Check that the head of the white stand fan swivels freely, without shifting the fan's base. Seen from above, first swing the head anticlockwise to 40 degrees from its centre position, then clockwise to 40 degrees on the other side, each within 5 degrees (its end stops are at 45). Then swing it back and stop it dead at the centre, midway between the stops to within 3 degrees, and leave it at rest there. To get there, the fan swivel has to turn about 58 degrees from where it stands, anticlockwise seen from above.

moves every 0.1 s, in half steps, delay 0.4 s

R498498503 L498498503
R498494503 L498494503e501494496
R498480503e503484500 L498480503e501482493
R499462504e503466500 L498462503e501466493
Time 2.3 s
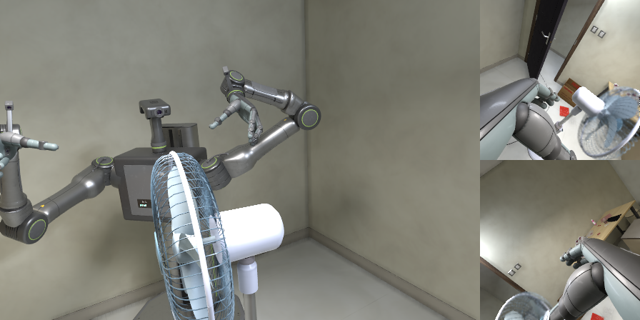C515 R375530431593516468469496405114t518487647i525624648m505625649r485625645l467623622e314603497 L490539506452556432412475541114t518513647i525376648m505376649r485375645l467377622e561541582

R499444504e501448498 L499444504e499448502
R499432504e501436498 L499432504e492438514
R498436503e501440498 L499436504e494440511
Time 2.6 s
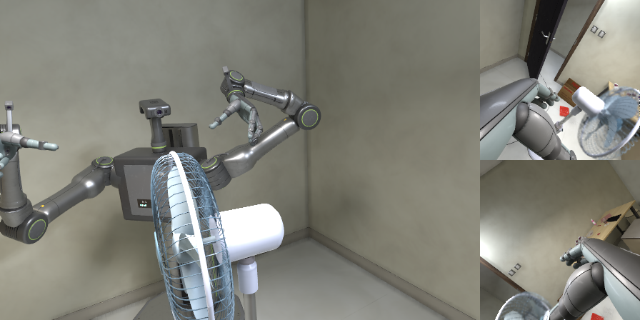C515 R375530431593516468469496405114t518487647i525624648m505625649r485625645l467623622e314603497 L490539506452556432412475541114t518513647i525376648m505376649r485375645l467377622e560541582

R498442503e501444498 L498442503e496444505
R498450503e502454501 L498450503e502450491
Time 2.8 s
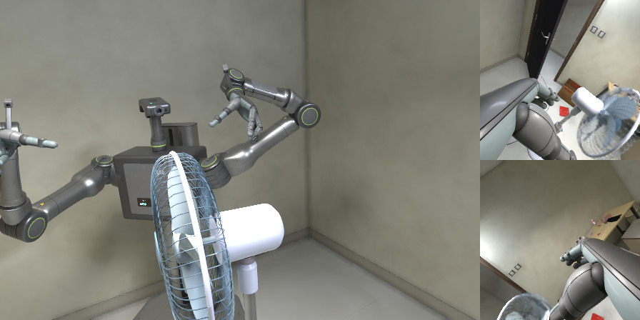C515 R375528431593516468469496405114t518487647i525624648m505625649r485625645l467623622e314601497 L490536505452556432412475542114t518513647i525376648m505376649r485375645l467377622e560539582

R498448503e503452500 L498448503e502448491
R498450503e502454501 L498450503e506450487
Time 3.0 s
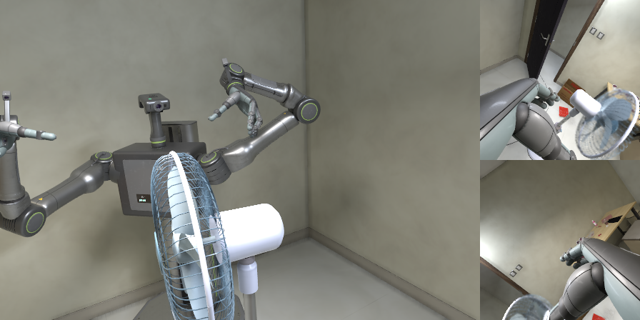C515 R376522431593516468469496405114t518487647i525624648m505625649r485625645l467623622e314595497 L490531506452556432412475542114t518513647i525376648m505376649r485375645l467377622e560534584

R499458504e502460501 L498458503e510456475
R499474504 L498474503e510472475
